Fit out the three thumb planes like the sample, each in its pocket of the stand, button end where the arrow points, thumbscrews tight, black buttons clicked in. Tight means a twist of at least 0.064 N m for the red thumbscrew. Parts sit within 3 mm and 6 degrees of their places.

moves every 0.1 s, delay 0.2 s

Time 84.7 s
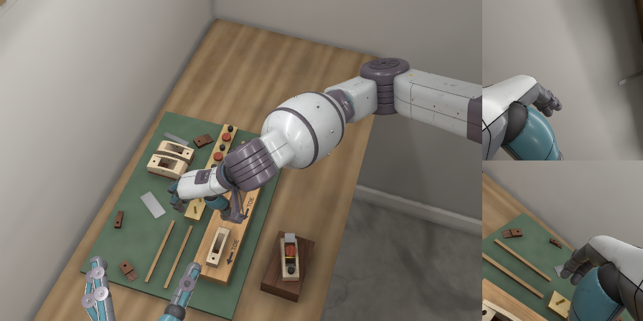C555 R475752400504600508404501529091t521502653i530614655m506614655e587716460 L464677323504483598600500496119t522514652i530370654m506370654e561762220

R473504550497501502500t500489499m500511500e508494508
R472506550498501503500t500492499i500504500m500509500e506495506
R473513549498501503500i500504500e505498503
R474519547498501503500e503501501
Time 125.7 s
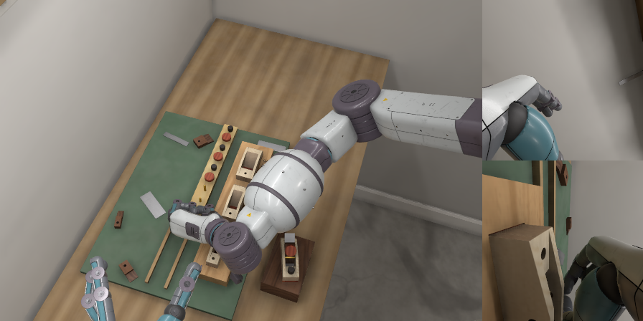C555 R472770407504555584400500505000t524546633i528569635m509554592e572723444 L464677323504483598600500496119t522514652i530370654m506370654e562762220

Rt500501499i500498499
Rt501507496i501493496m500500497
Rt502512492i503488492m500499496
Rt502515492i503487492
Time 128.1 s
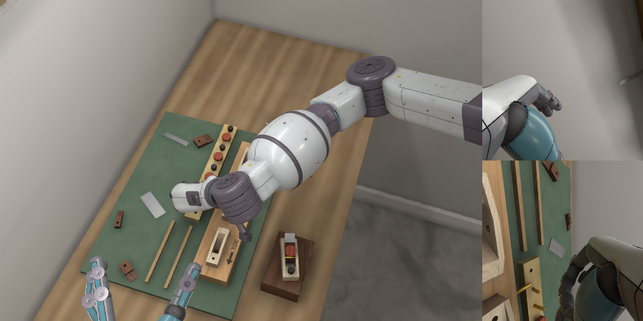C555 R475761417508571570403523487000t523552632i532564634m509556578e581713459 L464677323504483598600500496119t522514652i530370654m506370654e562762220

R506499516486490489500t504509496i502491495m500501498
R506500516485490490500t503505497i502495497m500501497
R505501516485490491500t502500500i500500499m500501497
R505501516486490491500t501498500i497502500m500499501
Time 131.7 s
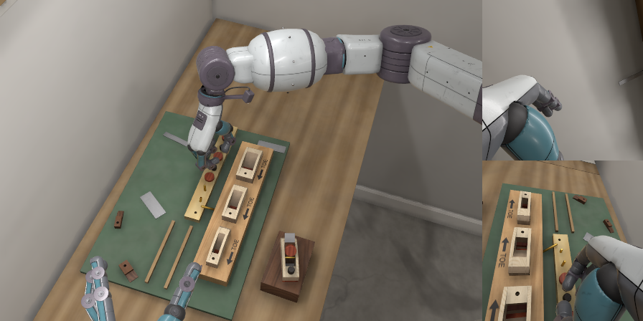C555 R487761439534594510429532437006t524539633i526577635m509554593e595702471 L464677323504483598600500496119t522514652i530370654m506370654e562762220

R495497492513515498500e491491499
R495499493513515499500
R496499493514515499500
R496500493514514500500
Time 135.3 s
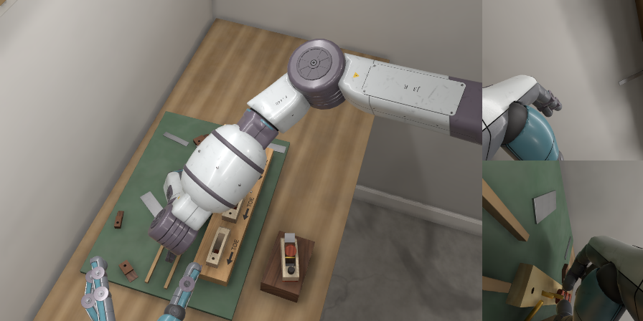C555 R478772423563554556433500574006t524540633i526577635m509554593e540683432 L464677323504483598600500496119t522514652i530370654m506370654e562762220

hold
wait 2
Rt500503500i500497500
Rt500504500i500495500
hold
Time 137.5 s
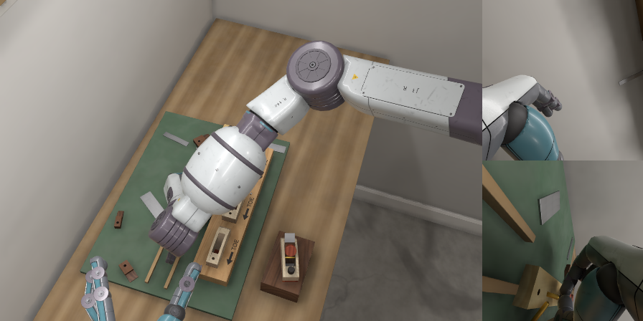C555 R478772423562554556433500574000t524547633i527567636m509554585e540683431 L464677323504483598600500496119t522514652i530370654m506370654e561762220

R501496500e497488499
R502494501m500501497e498486500
R503490502e500486503
R504487503
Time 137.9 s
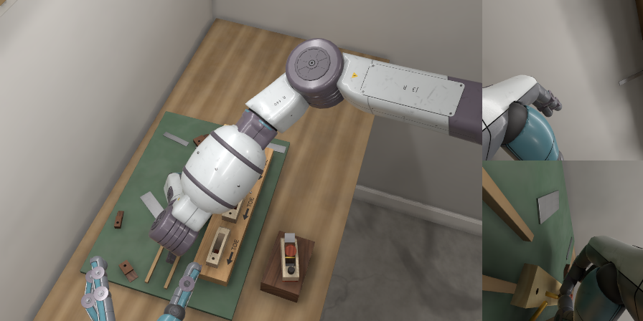C555 R478771423562554556433500574000t524547633i527567636m509554581e539680431 L464677323504483598600500496119t522514652i530370654m506370654e561762220

R503485503498499500500m500501499
R502484502494497499500
R501487500490495497500
R502493499486493496500
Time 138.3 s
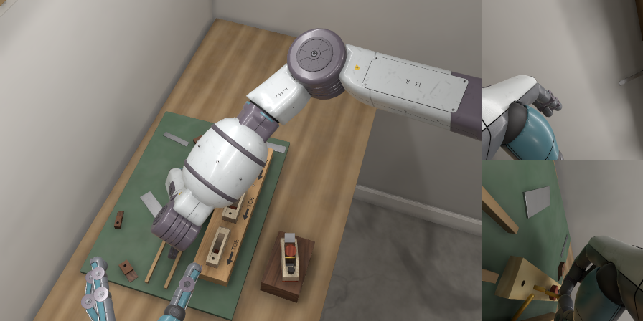C555 R479766424561555556432501573000t524547633i528566636m509555579e541674435 L464677323504483598600500496119t522514652i530370654m506370654e562762220

R501497498484491496500
R501498499483490496500
R501499498483490495500e517491521
R501499498483490496500
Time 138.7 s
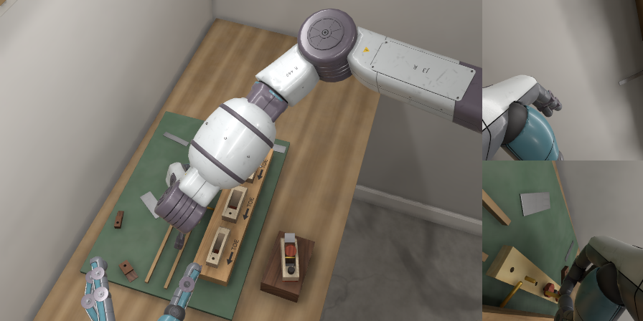C555 R480763423559562552425518563000t524547633i528566636m509556579e547670444 L464677323504483598600500496119t522514652i530370654m506370654e562762220

R500499498483489497500
R501500498483489497500e523504524
R501500498483489497500
R501500499483488497500
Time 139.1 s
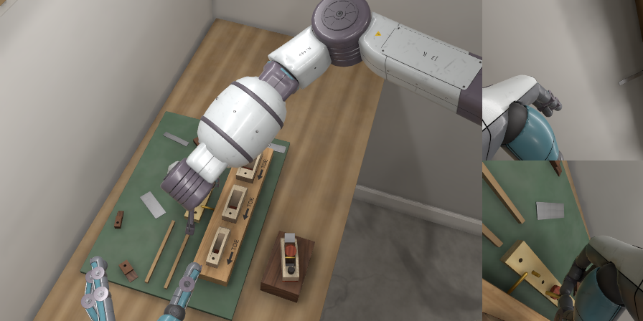C555 R480763422555570545418536544000t524547633i528566636m509556579e555669453 L464677323504483598600500496119t522514652i530370654m506370654e562762220

R500499499483488498500
R501500498484488498500
R502501498484487499500
R501500499484487499500
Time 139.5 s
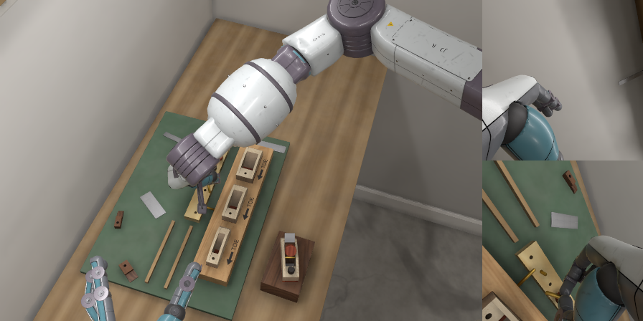C555 R480763421551578537414547520000t524547633i528566636m509556579e563670460 L464677323504483598600500496119t522514652i530370654m506370654e561762220

R501500499484487499500
R501501499485487499500
R501502499485486500500
R501501498485486500500
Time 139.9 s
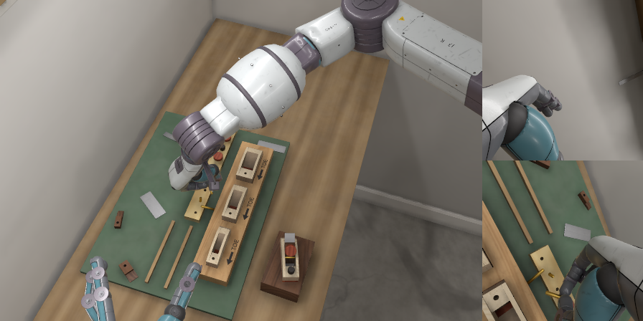C555 R480763419545584529413549493000t524547633i528566636m509556579e571672466 L464677323504483598600500496119t522514652i530370654m506370654e561762220

R501500499485486501500e515506508
R501501498485485501500
R501501499486485501500
R502503498486485501500
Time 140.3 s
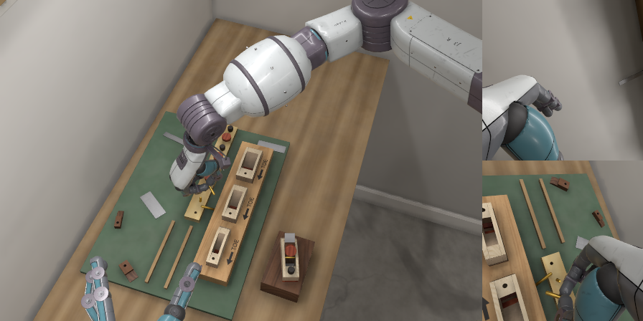C555 R480763418539590521417544465000t524547633i528566636m509556579e577675469 L464677323504483598600500496119t522514652i530370654m506370654e562762220

R501502498487485502500
R501501499487485502500
R501502498487485502500
R501502498487484503500
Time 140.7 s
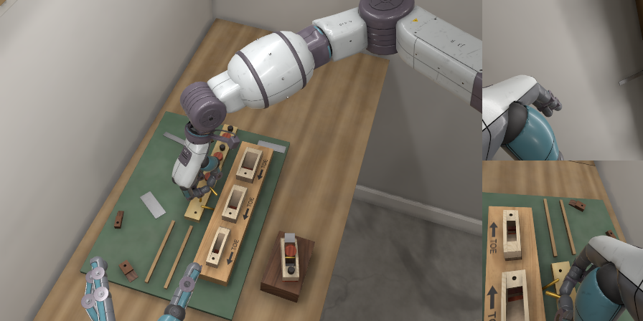C555 R480764417533594512427534440000t524547633i528566636m509556579e581681471 L464677323504483598600500496119t522514652i530370654m506370654e562762220

R501502498488484503500
R501502498488484504500
R500501498489484504500e499512497
R501502498489484504500
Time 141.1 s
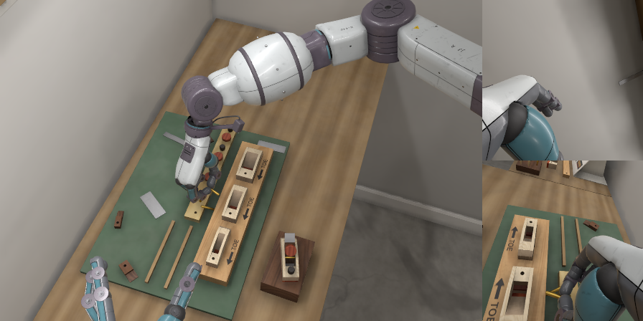C555 R480765416526596501444516419000t524547633i528566636m509556579e582687470 L464677323504483599600500496119t522514652i530370654m506370654e562762220

R502503498490486504500
R505507497492489503500
R507508497496492502500
R507508497498496501500
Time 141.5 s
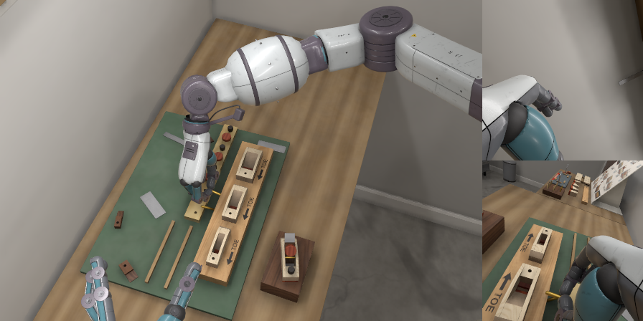C555 R481766414521598493461501408000t524547633i528566636m509556579e582693469 L464677323504483598600500496119t522514652i530370654m506370654e561762220

R505505499
R503502500
hold
hold
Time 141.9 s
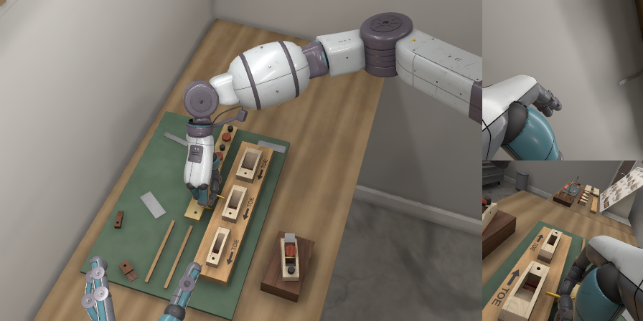C555 R483768414520598492465499406000t524547633i528566636m509556579e584694469 L464677323504483598600500496119t522514652i530370654m506370654e561762220

hold
R501501498499500497500t502511494i502488493
R503502497498501494500t502509495i502490494
Rt502507496i502492495
R502501499t502506497i502493496
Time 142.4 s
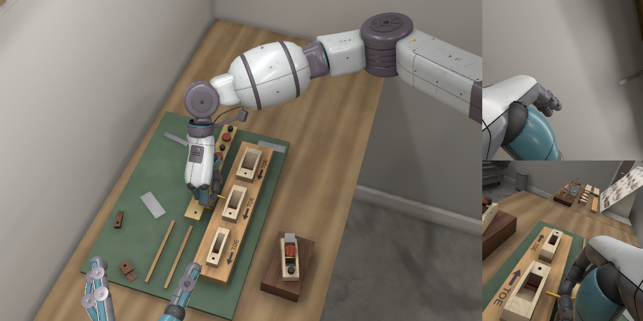C555 R484769413524597490464500407000t524547633i527566636m509556579e582695468 L464677323504483598600500496119t522514652i530370654m506370654e562762220

R503500499i501494496
R504500499t501505498i501494497
R503500499t501504498i500495497
hold
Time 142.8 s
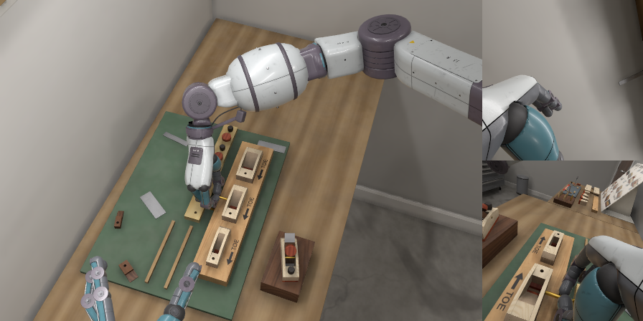C555 R485769412525596490464500407000t524547633i528566636m509556579e583695468 L464677323504483598600500496119t522514652i530370654m506370654e561762220

hold
hold
R501500500t501504498
R504500499i501496497
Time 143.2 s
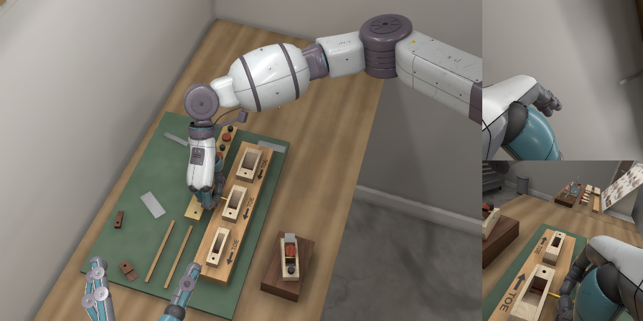C555 R485769412525596490464500407000t524547633i528566636m509556579e583695468 L464677323504483598600500496119t522514652i530370654m506370654e561762220

R506500499
R506500498i501496498
R506500498e503496503
R506500498
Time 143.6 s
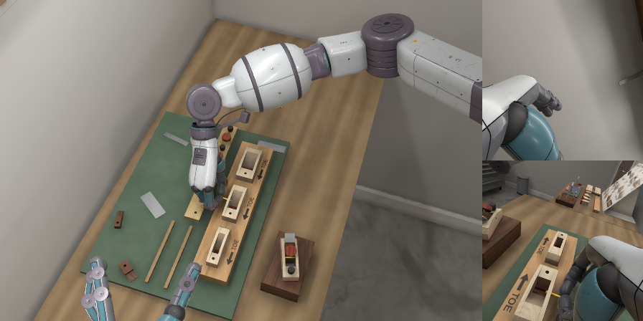C555 R487769412525596490464500407000t524547633i528566636m509556579e585695469 L464677323504483598600500496119t522514652i530370654m506370654e561762220

R505499499
hold
hold
hold
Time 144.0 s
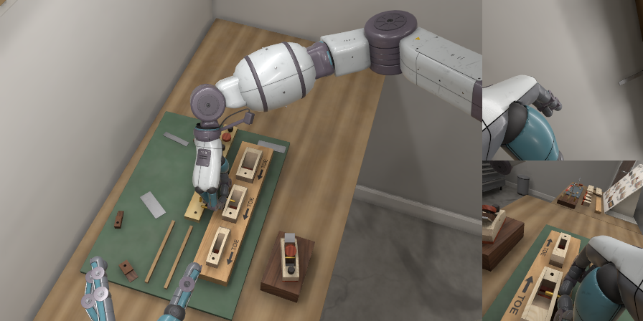C555 R489769411525596490464500407000t524547633i528566636m509556579e586694470 L464677323504483598600500496119t522514652i530370654m506370654e562762220

hold
Rt500502499i500497499
Rt500501500i500499500
Rt500499500i500501500
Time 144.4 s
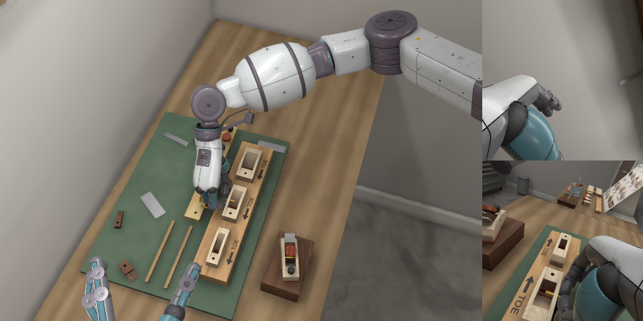C555 R489769411525596490464500407000t524547633i528566636m509556579e586694470 L464677323504483598600500496119t522514652i530370654m506370654e562762220

hold
Rt500498500i500502500
Rt500498500i500502500
Rt500496500i499504500m500500501
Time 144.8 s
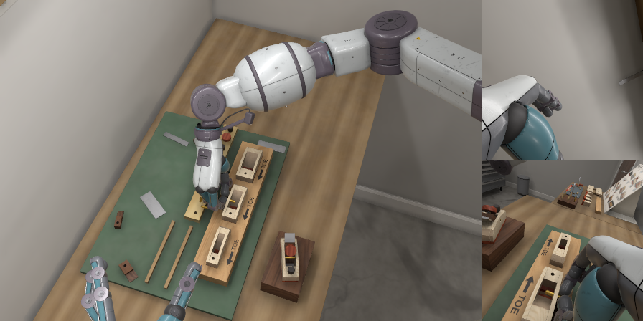C555 R489769411525596490464500407000t524546633i528568636m509556579e586694470 L464677323504483598600500496119t522514652i530370654m506370654e562762220

Rt500495500i499507500m500499506
Rt500497500m500500507
Rt500499500m500500507
Ri500501499m500500507
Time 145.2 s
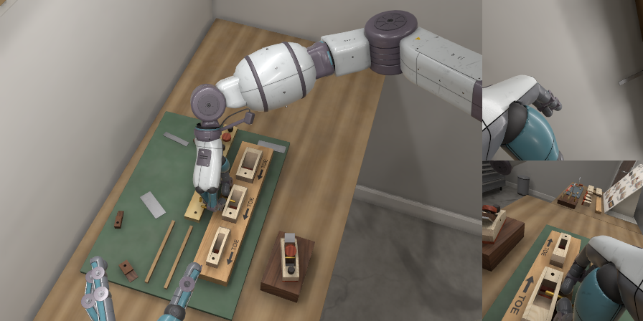C555 R489769411525596490464500407003t524541633i527574636m509555584e586694470 L464677323504483598600500496119t522514652i530370654m506370654e562762220

Rm500499506
Rm500499505
hold
R498500500
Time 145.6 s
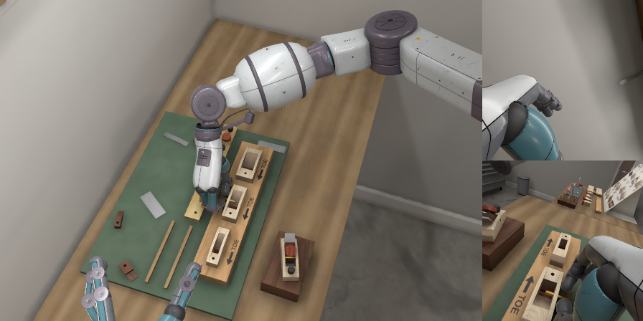C555 R489769411525596490464500407003t524541633i527575635m509554591e586694470 L464677323504483598600500496119t522514652i530370654m506370654e562762220

R494500502
R490500502500500499500
R489502499499500498500
R489504495498501497500
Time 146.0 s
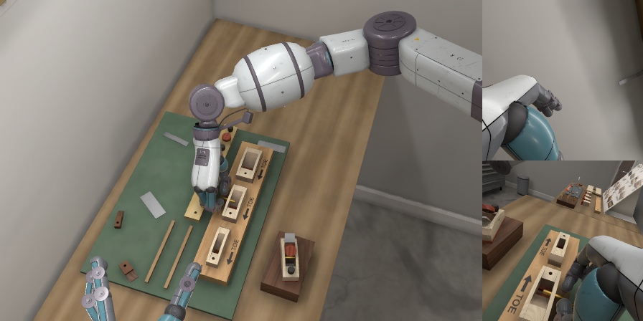C555 R487769412526596490464500407003t524542633i527575635m509554593e584694469 L464677323504483598600500496119t522514652i530370654m506370654e562762220

R491505493498502496500
R493503493499501496500
hold
hold
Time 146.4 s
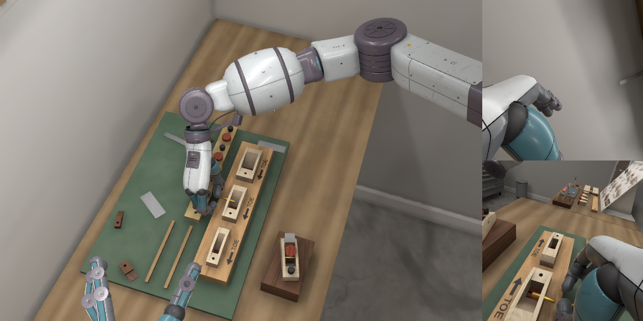C555 R483770409531594487462499407003t524542633i527575635m509554593e579696465 L464677323504483598600500496119t522514652i530370654m506370654e562762220

hold
hold
R501500500
R503500499500501501500
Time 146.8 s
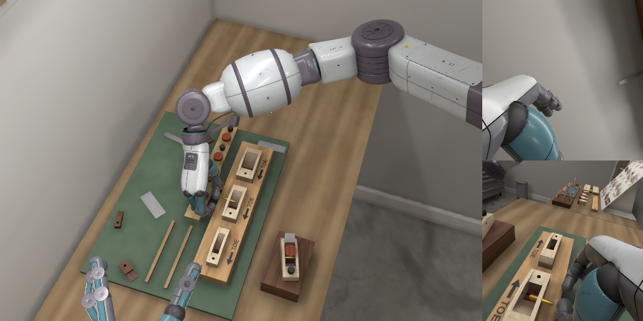C555 R483770409531594487463500407003t524542633i527575635m509554593e579696465 L464677323504483598600500496119t522514652i530370654m506370654e562762220

R505499498
R506498498
R506498498
R505499499500501500500
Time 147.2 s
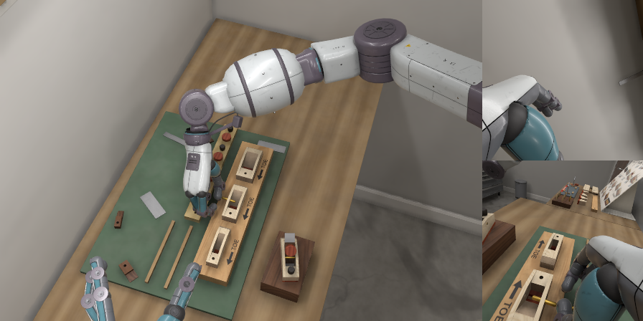C555 R485770409530595487462499408003t524542633i527575635m509554593e581696466 L464677323504483598600500496119t522514652i530370654m506370654e562762220

R505500498
R504501498
hold
R502502499
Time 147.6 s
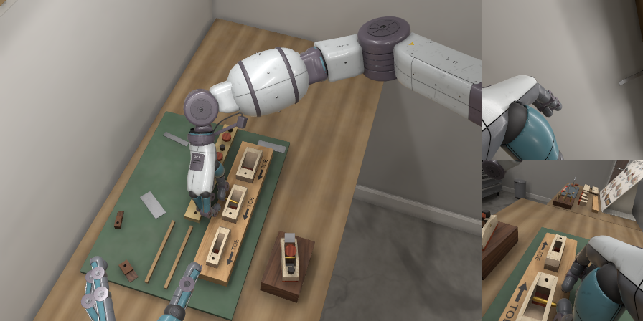C555 R487770408530595487461499408003t524542633i527575635m509554593e583696467 L464677323504483598600500496119t522514652i530370654m506370654e562762220

hold
R503501499
R504500499t501500500
R500500500
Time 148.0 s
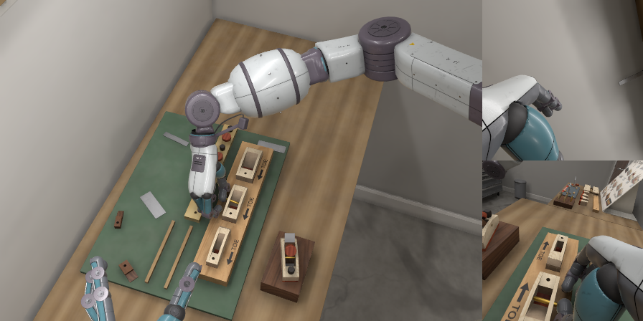C555 R487770408530595487461499408003t523542633i527575635m509554593e583696468 L464677323504483598600500496119t522514652i530370654m506370654e562762220

Rt502500501
hold
Rt502500501
hold
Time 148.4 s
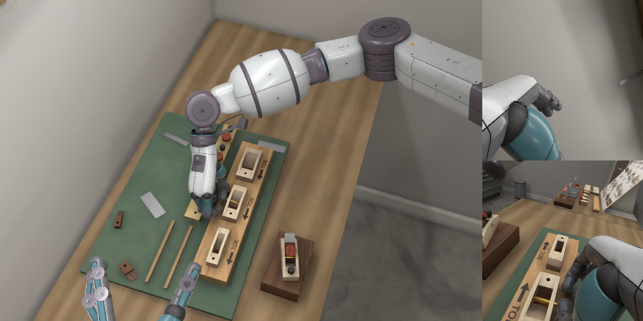C555 R487770408530595487461499408002t524542633i527575635m509554593e583697467 L464677323504483598600500496119t522514652i530370654m506370654e562762220

hold
R497498501
R494497502
R495497502t501499500
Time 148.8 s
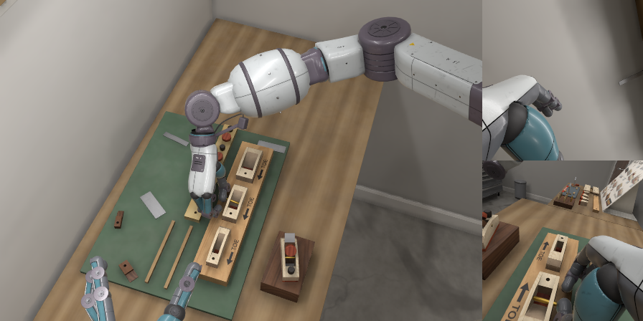C555 R487770408530594487461499408002t524542633i527575635m509554593e583697467 L464677323504483598600500496119t522514652i530370654m506370654e562762220

Rt499500500
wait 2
R500499500
R501497500
R502496501500499500500
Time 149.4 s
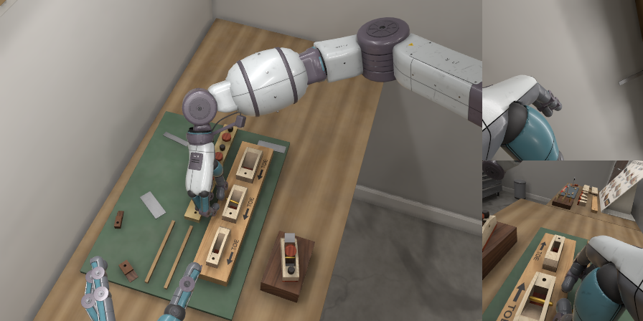C555 R486769408530595487461499408003t524542634i527575635m509554593e582696467 L464677323504483598600500496119t522514652i530370654m506370654e562762220

R503495501
R503497501500499500500
R502499500
R501501498
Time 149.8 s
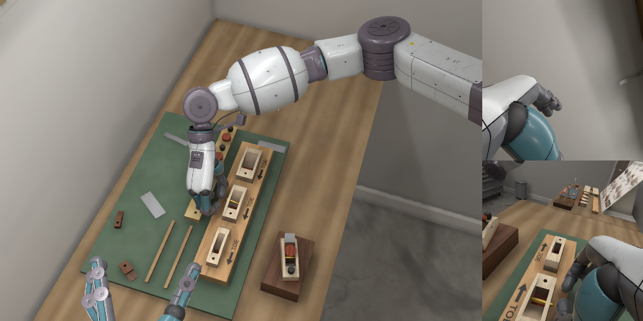C555 R487768409530595487462499407002t524542634i527575635m509554593e583696468 L464677323504483598600500496119t522514652i530370654m506370654e562762220

R500502497
R501502497
R501502497
R501502496
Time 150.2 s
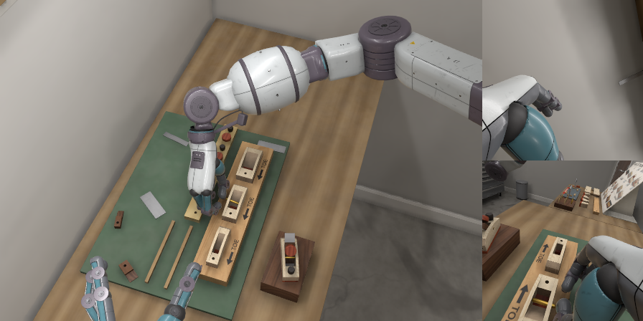C555 R487768408530595487462499407002t524542634i527575635m509554593e583696467 L464677323504483598600500496119t522514652i530370654m506370654e562762220

R501502496
R501502497
R501502498
R501502499
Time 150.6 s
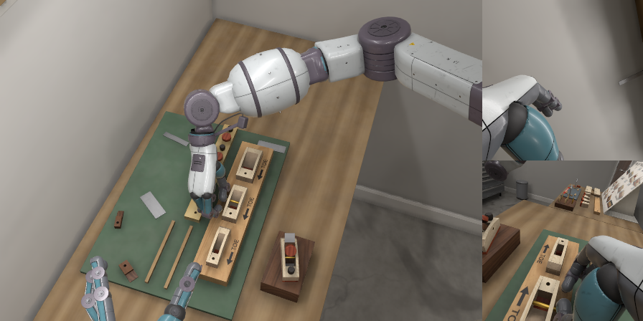C555 R487769406530595487462499407002t524542633i527575635m509554593e583696467 L464677323504483598600500496119t522514652i530370654m506370654e562762220

R502502501
R501501502
hold
R499500501
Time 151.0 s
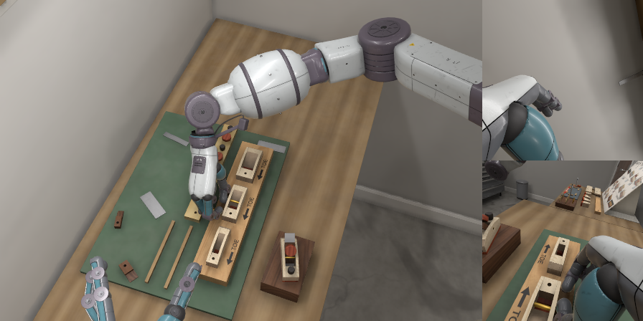C555 R488770406530595487462499407002t524542633i527575635m509554593e583697467 L464677323504483598600500496119t522514652i530370654m506370654e562762220

R497499501
R495497501
R495497501
R497498501
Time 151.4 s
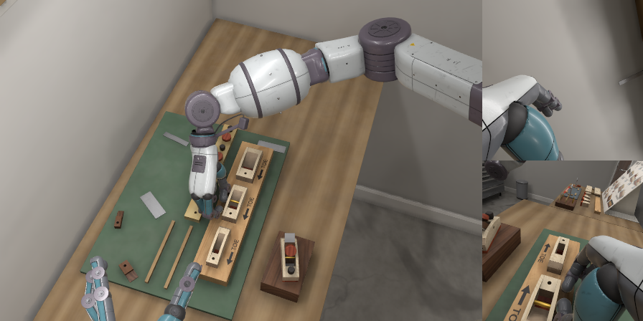C555 R487769407530595487462499407002t524542633i527575635m509554593e582697467 L464677323504483598600500496119t522514652i530370654m506370654e562762220

hold
hold
R499495501t500498500i499502501
R497490501e498492502
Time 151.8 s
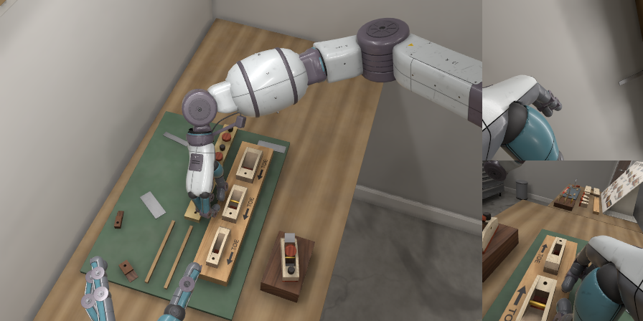C555 R486769407530595487462499407002t524542633i527575635m509554593e582697467 L464677323504483598600500496119t522514652i530370654m506370654e562762220

R495484501502501502500i500502500
R495482502504502504500
R495486502508503507500
R495492503510504510500
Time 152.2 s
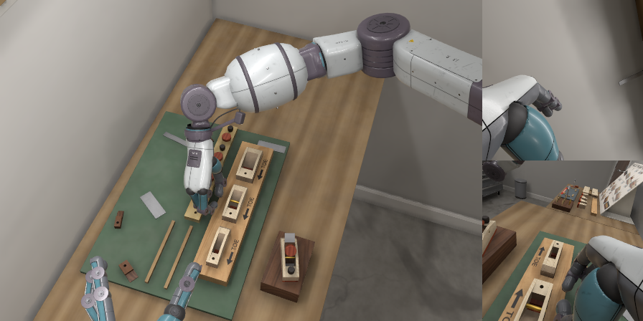C555 R484763408527596490461501408005t524540634i527577635m509554593e582693468 L464677323504483598600500496119t522514652i530370654m506370654e561762220

R497498502512505512500
R496499502512506514500
R496501502513506515500e516487511
R497502502512506515500e514488509
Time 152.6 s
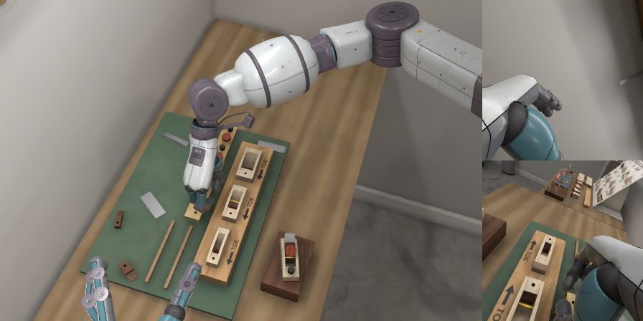C555 R482761409512599504454509412005t524540634i527577635m509554593e587688472 L464677323504483598600500496119t522514652i530370654m506370654e561762220

R497502502512506515500
R497503502512506515500
R497504502511505516500
R496503502511505516500
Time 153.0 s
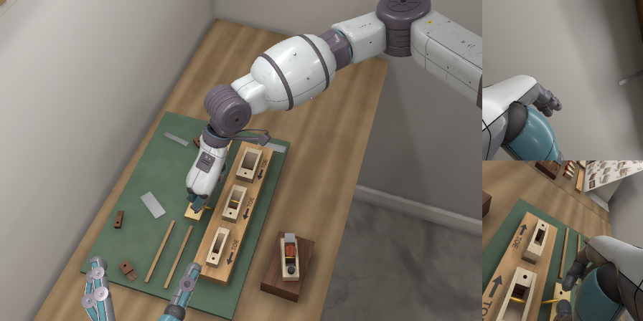C555 R479762411492597521444514418005t524540634i527577635m509554593e592684476 L464677323504483598600500496119t522514652i530370654m506370654e562762220

R496504503511505516500
R496504502511505517500
R496505502510505517500
R496506502510505517500
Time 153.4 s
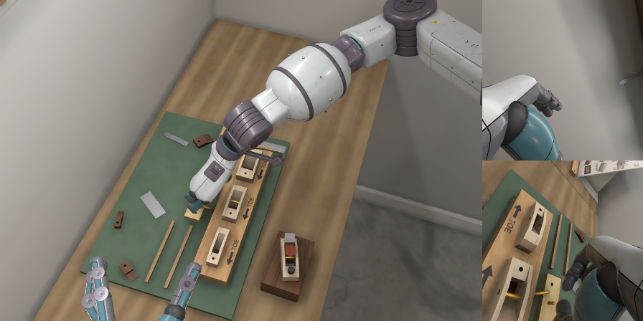C555 R477763413474589537435512425005t524540634i527577635m509554593e597687477 L464677323504483598600500496119t522514652i530370654m506370654e562762220

R496507503510505517500
R496507503510504518500
R497509503509504516500
R497511503508503514500e510526494
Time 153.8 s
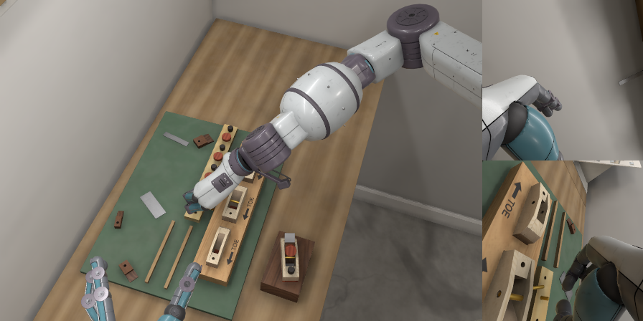C555 R474765414455573551428504431005t524540634i527577635m509554593e602698476 L464677323504483598600500496119t522514652i530370654m506370654e562762220

R498511502506502510500
R499510501503501506500
hold
R500503501
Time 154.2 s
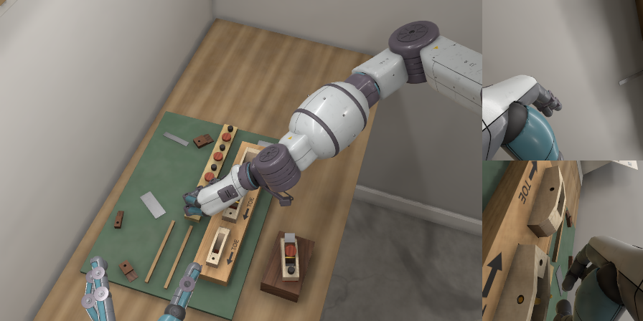C555 R473768415449565556426500433005t524540634i527577635m509554593e605706474 L464677323504483598600500496119t522514652i530370654m506370654e561762220

R500501501
hold
hold
R500500500
